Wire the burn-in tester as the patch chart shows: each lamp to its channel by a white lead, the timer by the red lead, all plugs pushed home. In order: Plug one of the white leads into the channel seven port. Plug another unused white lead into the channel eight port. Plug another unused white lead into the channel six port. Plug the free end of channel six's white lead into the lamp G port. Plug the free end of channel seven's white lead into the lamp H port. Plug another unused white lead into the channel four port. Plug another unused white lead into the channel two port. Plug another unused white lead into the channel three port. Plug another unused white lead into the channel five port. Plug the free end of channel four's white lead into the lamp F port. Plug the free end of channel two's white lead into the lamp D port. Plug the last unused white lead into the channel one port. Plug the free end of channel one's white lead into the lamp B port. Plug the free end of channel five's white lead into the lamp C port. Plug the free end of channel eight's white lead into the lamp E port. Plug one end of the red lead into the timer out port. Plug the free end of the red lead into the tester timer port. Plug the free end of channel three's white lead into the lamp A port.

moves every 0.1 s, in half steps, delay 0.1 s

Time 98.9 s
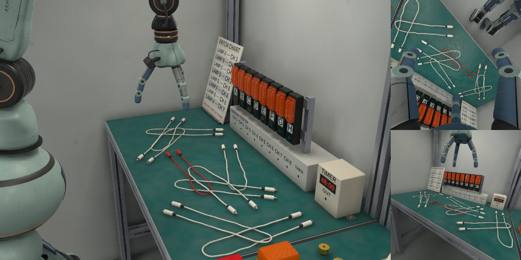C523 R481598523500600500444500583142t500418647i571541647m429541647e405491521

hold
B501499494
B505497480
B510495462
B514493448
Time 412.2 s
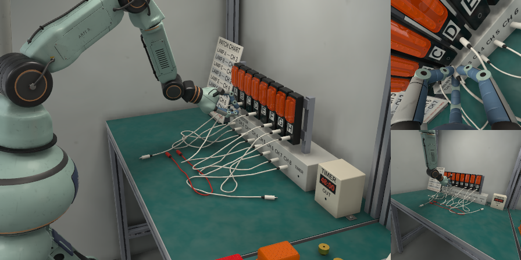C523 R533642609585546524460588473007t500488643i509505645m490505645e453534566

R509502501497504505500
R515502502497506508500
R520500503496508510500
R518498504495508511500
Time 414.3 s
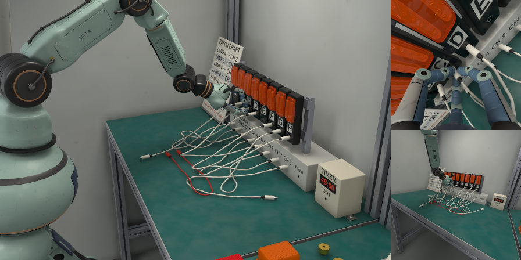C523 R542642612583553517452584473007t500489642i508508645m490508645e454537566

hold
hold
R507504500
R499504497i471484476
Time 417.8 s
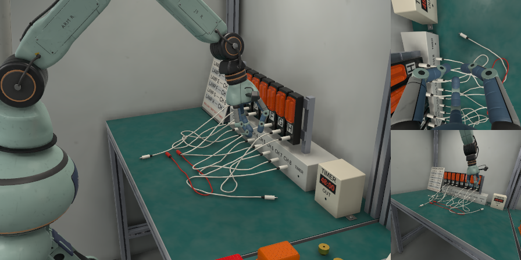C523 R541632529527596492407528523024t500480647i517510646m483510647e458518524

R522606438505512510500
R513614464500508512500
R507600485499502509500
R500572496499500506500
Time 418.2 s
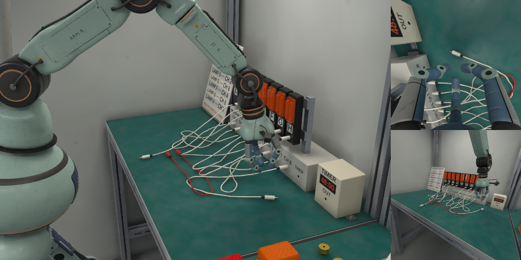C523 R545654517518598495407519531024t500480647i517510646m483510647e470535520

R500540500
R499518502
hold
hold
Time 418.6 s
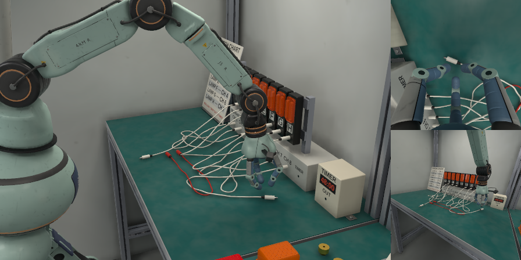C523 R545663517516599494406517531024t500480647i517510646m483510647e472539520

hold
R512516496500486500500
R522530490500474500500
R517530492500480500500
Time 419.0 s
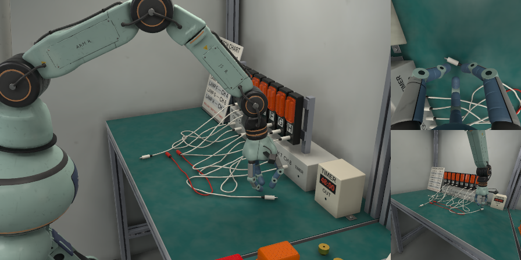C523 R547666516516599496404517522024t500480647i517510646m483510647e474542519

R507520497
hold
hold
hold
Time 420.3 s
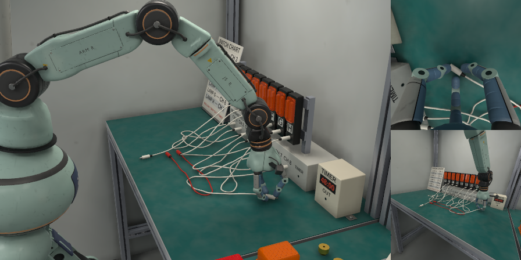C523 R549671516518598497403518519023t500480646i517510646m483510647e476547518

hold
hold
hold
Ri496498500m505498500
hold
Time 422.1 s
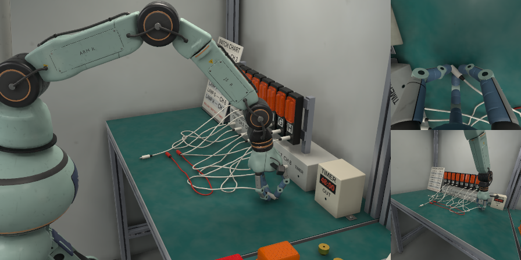C523 R550672516518598497403518519013t500482645i512507646m490505646e477548518

R493432500500500496500t500509497i487493493m513494493
R492392502500500493500i486494492m514495492
R487372509501498491500t500507497i485493491m515495491
R480374521501496491500t500507496i484492490m516495490
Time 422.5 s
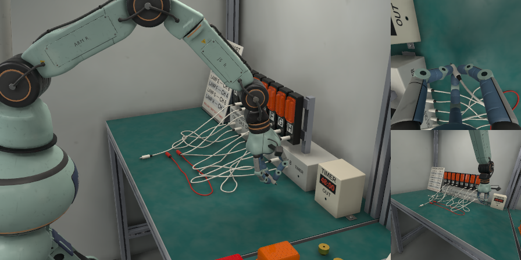C523 R548651517523597497404523518009t500485645i511505646m491503646e468531519

R472386544502492485500t500508496i483492490m517494490
R461414574503486476500t500509496i482491490m518494489
R456448593504482467500t500510495i481491488m519493488
R458476601507482459500i480491488m520493488
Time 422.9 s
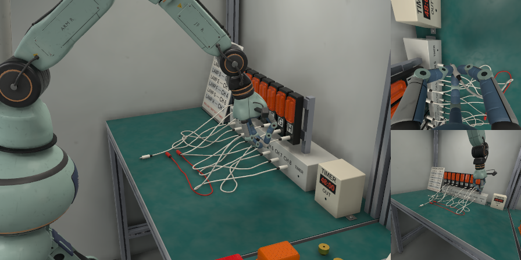C523 R541631531540591502409540510008t500486644i511505646m491504645e453513524

R465498594509482456500t500511494i479490486m521493486
R471508588511482455500i478490486m522492486
R475516597515480457500t500512494i477489485m523492485
R477522613517478461500i476489484m524491484
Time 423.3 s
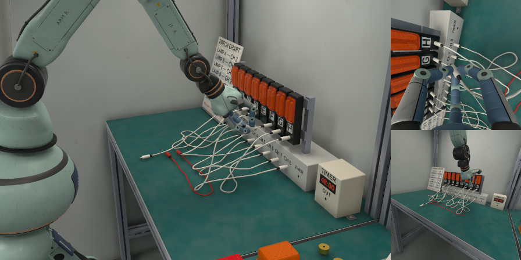C523 R536631548564576514423564504008t500486644i511505646m492504645e449510529

R490532619521478466500t500513493i475488483m525491483
R507540620525478468500t500514493i474488482m525490482
R524544605521480473500t500515492i473487481m526490481
R540540575517486480500i472487480m527490480
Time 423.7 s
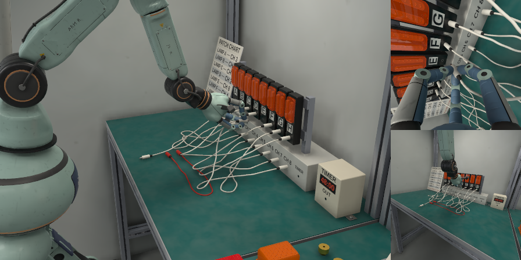C523 R536638576577553537442581504007t500487644i511505646m492504645e458523541

R541530547513492487500t500516491i471486479m528489479
R528518522507498493500i470486478m529489478
R515508507t500517490i469485476m530488477
R507502500501500498500t500517489i469485475m530488475
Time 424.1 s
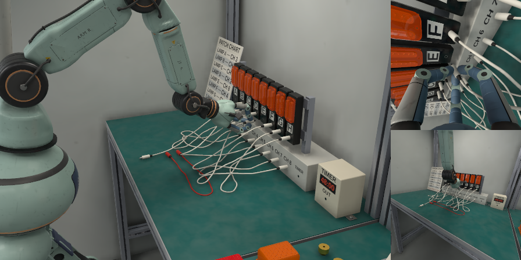C523 R542643583579545542447585507007t500487644i511506646m492504645e463532544

hold
hold
hold
R508498503499500502500
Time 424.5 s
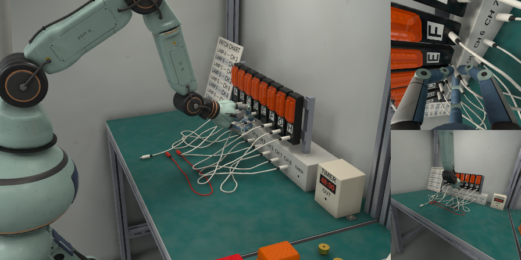C523 R542643583579545542448585507006t500488643i511506646m492504645e464532544

R515494502497502505500
R520494503497502508500t500516491i468485475m531488476
R518494504497502508500
R514496504
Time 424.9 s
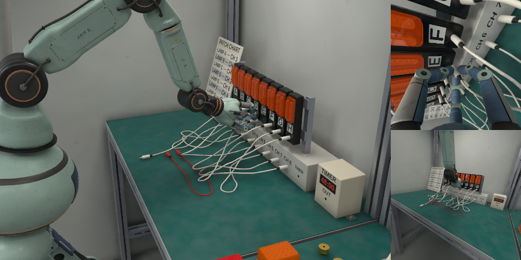C523 R546642584577549540444583506006t500488643i511506646m492504645e463531544

R508498503i467485474
R503500502
R502500501
hold
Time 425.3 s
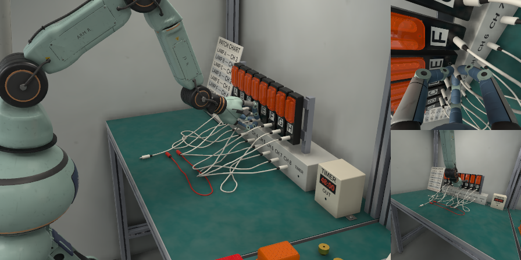C523 R547642584577550540443582506006t500488643i511506646m492504645e463531544

hold
R502500501
R501500503
R502500504
R505500503
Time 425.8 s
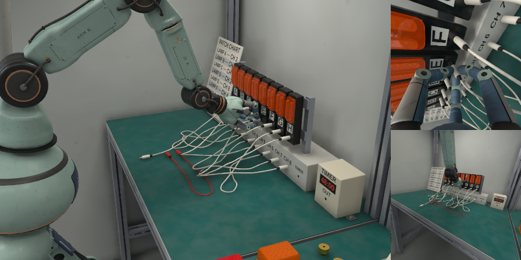C523 R547642585577550540444582506006t500488643i511506646m492504645e463531544

R508500503t500515491i467485473m532489475
R508500503
hold
Rt500515492i468486475
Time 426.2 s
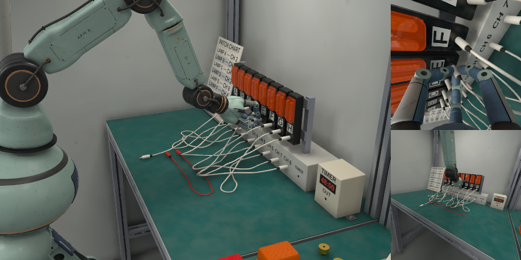C523 R548641585577550540444582506007t500488643i511506646m493505645e463532544

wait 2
R508500503t500514492i467486474
R512502503
R516502505
R517502506
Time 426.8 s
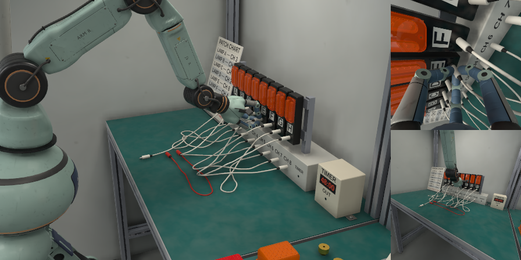C523 R549641586577550540443582506006t500488643i511507646m493505645e464533545

R519502507
R522500507
R520502506t500512494m530488476
hold
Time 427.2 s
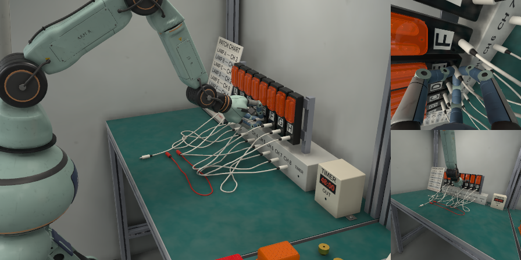C523 R551641586577550540443582506006t500489642i510509646m493507645e464533545

Rt500516491i471480476m527482477
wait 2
R504502500
R498502499
R497502498
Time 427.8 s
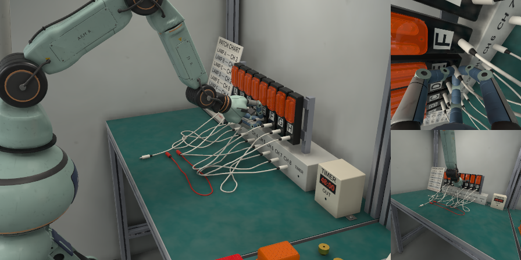C523 R551642586577550540444582506006t500488643i511507646m493505645e464533545

R495500497
Rt500518489i470483475m528485477
R497502498
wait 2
Rt500510495i483491490m515492490
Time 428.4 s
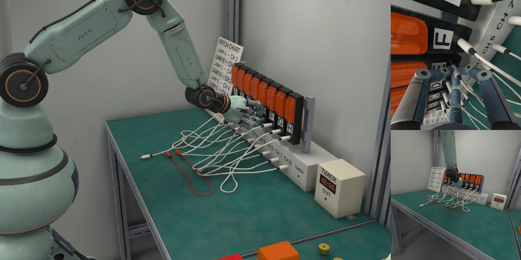C523 R550641586577549540444583506006t500488643i511506646m493504645e464533545

Rt500501500i499500500m501500500
Rt500498500i502501500m498501500
Rt500496500i503502500m497502500
Rt500494500i506504499m492505500
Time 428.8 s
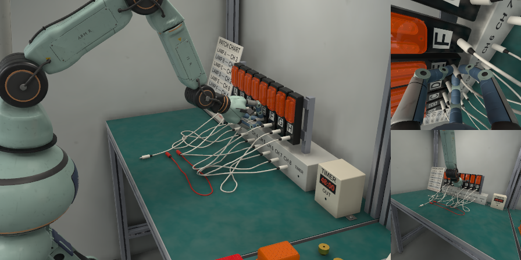C523 R550642586577550540444582506011t500485644i513508647m491505646e464533545

Rt500491501i507504499m490506500
Rt500493502i505503500m492504501
Rt500499502
R486494496499500502500t500500502
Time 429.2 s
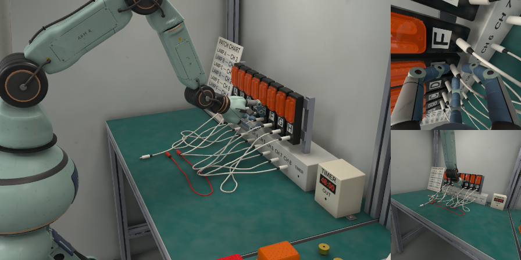C523 R550642586577550540443582506027t500478645i519511646m482510646e464533545

R464488489499500506500
R442478483509508515500
R430468480531526529500
R431466483549542542500
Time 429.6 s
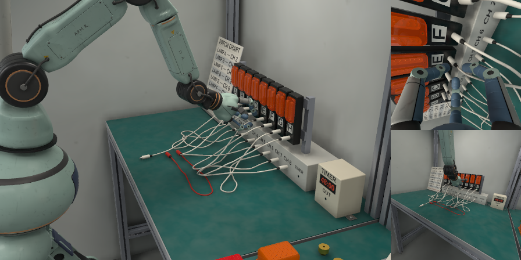C523 R539637582574555539435574520028t500478647i519511646m481510646e458523543

R440470491557552548500
R447476495561558550500t500503499i497498499m502499499
R450482497564562549500t500508497i490494496m509495496
R453486496560564547500t500503499i496498499m503498499
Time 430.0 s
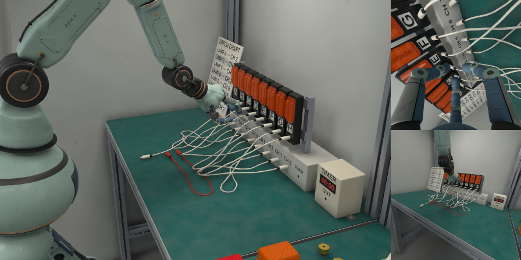C523 R528632580569563536434535566025t500479646i518511646m482510646e450515541

R454490497557564548500t500508497i491494496m510495496
R453492499557566548500t500497502i504502503m496503503
R455494500555568548500
R454498502552570549500i506504503
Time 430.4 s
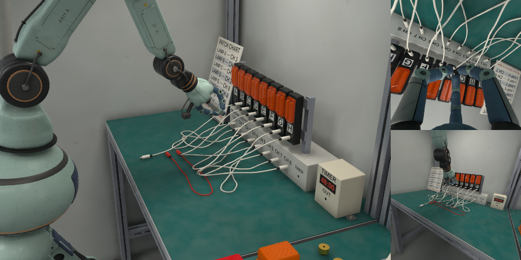C523 R516630580560573532479476595018t500482646i515508646m485509646e442507540

R453502504550572548500
R453504504546574547500i501501500m499500500
R451508503543576548500
R451512503538576549500
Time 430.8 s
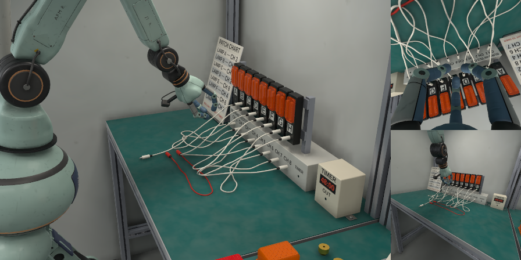C523 R505631580549582528543449574024t500480647i517510647m483510647e437504539

R453514504532578551500
R459514505524572548500
R467514508517558537500
R472512506511548528500
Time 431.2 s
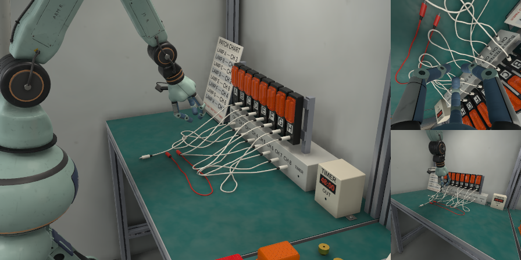C523 R497634580535591523584459535024t500480647i517510647m483510647e435503540

R473514505509546527500
R467522503510560532500
R459530505513576539500
R455538507512582541500
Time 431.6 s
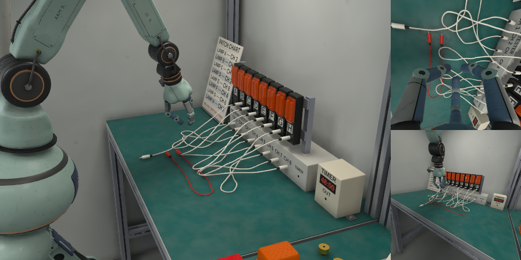C523 R488640581520596518597482485024t500480647i517510647m483510647e437505543

R455546507510584541500
R459556505505584541500
R465564504502582542500
R473566505499566535500
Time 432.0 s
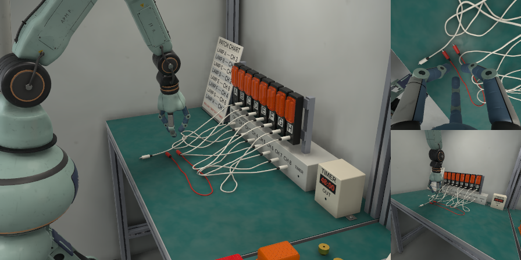C523 R479651582501599516571511430024t500480647i517510647m483510647e444512548

R483562504499548525500
R492546502499526516500
R497526501
R498510499
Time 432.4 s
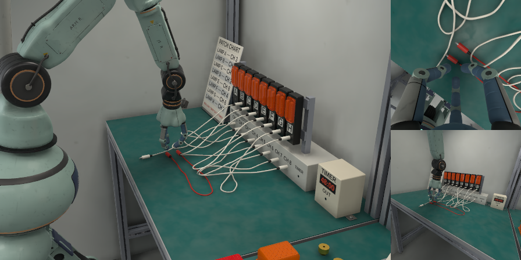C523 R476662583491598515550518415024t500480647i517510647m483510647e451520551

R500502500500500500500
hold
hold
hold
R494518510498506499500
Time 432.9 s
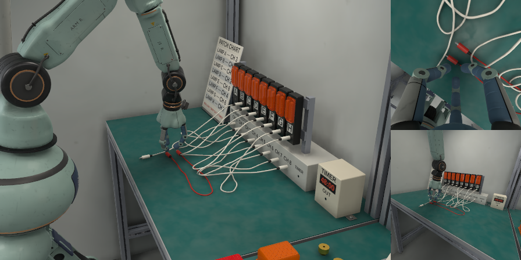C523 R476662583491598515550518415024t500480647i517510647m483510647e451521551

R489536521498512499500
R493534519
R499520506500504500500
R500508500
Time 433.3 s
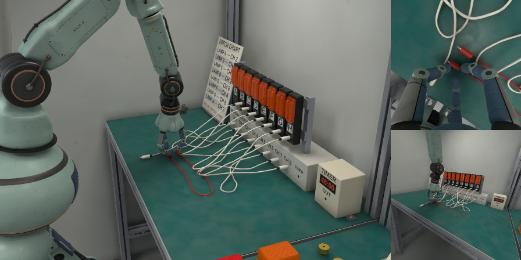C523 R475667586492599515546517413024t500480647i517510647m483510647e453525555

hold
hold
R500506500
R500512500
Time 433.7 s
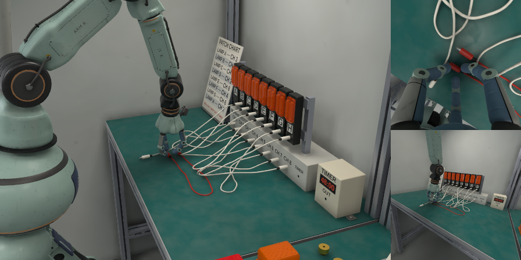C523 R474669586492599515545517412024t500480647i517510647m483510647e453526555

R500514500
R502512501
R499508502
R497508505t500499500
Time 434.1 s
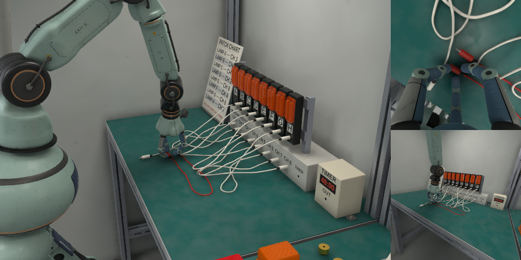C523 R474670586492598515545517412023t500481646i517510647m483510647e454527556

R496510507500500500500
R496510507t500497501
R497510505t500496502
Rt500500502i495497500m504498500
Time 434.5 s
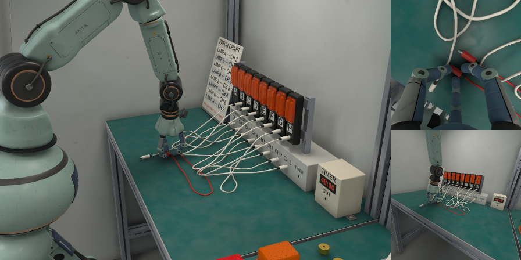C523 R474671587492598516545518413023t500482645i517510647m483510647e454528557

Rt500499502
Rt500497501m504498500
Ri495497500m505498500
Ri495497500m504498500
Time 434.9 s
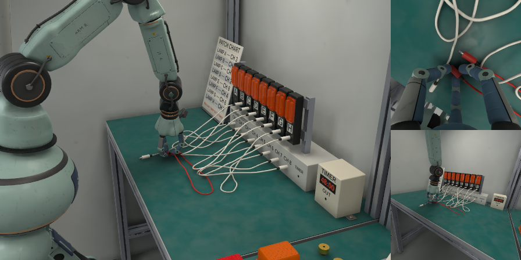C523 R474671587492598516545518413017t500481646i513508647m486508647e454528557

Ri495497500m505497500
Rt500503500i493496496m507496497
Rt500504499i491495494m508496495
Rt500505499i491495495m508496495
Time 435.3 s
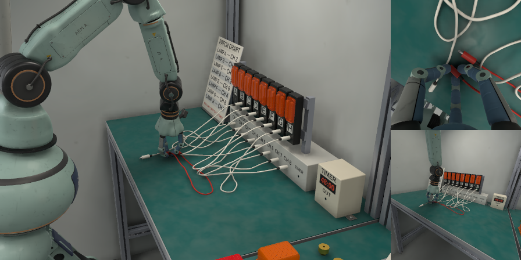C523 R474671587492598516545518413013t500481645i511506647m489506647e454528557

Ri490495495m509495495
Rt500505499i490494494m510495495
Rt500506498i488494493m511494494
Rt500507498i487493493m512493493
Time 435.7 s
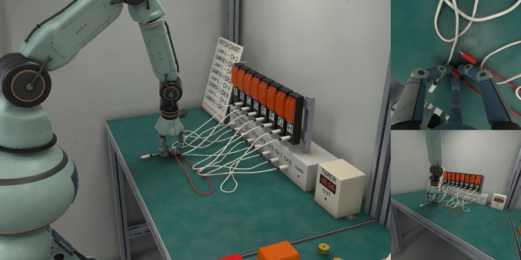C523 R474671587492598516545518413013t500482645i511506647m489506647e454528557

Rt500508498i486493492m513493493
R498500499t500508497i486492491m514492492
R498492499t500509497i485491491m515492491
R494482491499500497500t500510496i484491490m516491490
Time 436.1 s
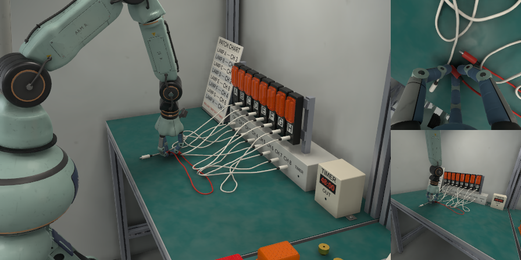C523 R474670587492598516545518412011t500483645i510505646m489505646e454527556

R488468481501504498500t500510496i483491490m517492490
R495444455504516500500i482491488m517492489
R510428428505532503500t500510495i481491488m518491488
R526434410508546505500t500511495i480490487m519491488
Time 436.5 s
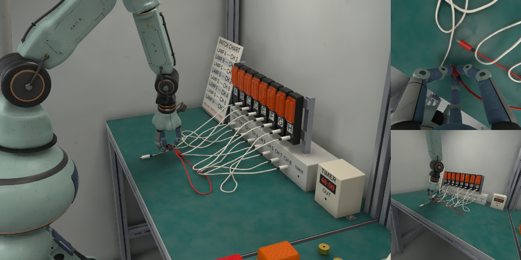C523 R474659578494598519534520408009t500484645i510504646m490504646e449516547

R539452407512554507500t500512494i479490486m520491487
R552466405514558508500t500513493m521490486
R557474406515558507500i478489485
R561482406517556503500t500514493i477489484m522489485
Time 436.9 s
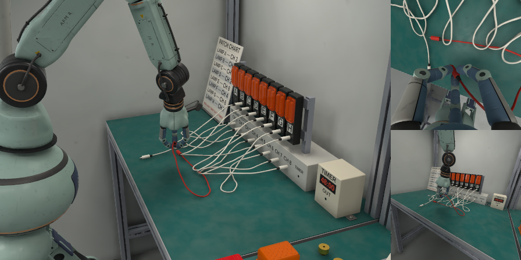C523 R483651560499596529498529404008t500485645i510504646m490504646e449511535

R566486407519556500500t500515493i476488483m523488484
R569492409518554497500t500515492i475488482m524488483
R571496410518554494500t500516491i474487481m525488482
R574500412519552493500t500517490i474487480m526487481
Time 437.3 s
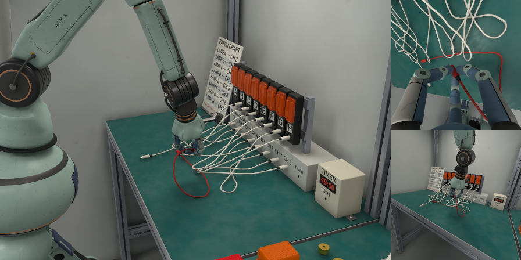C523 R499648538516590541456544422008t500485645i509504646m490504646e453512517

R577502414518548490500i473486479m527487480
R581506416517546487500t500518490i472486478m528486479
R584510415517544485500t500519489i472485477m528486478
R586514419514540481500i471485476m529486477
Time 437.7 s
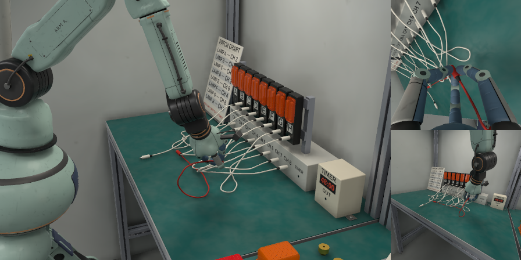C523 R517650520538582544437557448007t500485644i509504646m490504645e458519505

R591516422514538478500t500520488i470484475m530485476
R593520431512534477500
R597526436510532476500
R602530443509528475500
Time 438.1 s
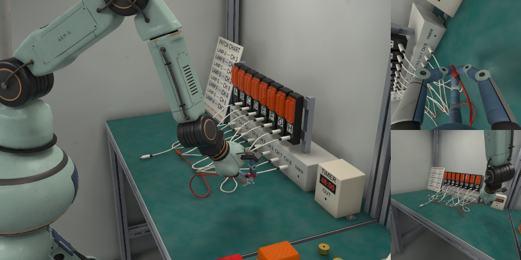C523 R538654504560570538436571471007t500485644i509504646m490504645e466531496

R605534453507526474500
R606542467505522470500
R604548480502516471500
R592546496501510475500
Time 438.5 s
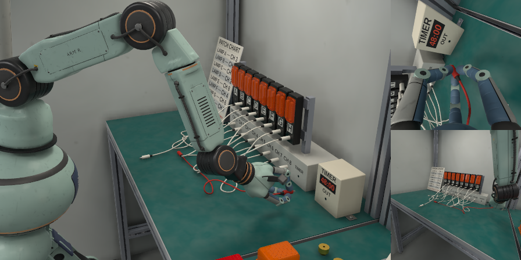C523 R562662495578555530448584483007t500485644i509504646m490504645e475550493

R570536508500504481500
R542522512500500488500
R519512512499500494500
R506506509
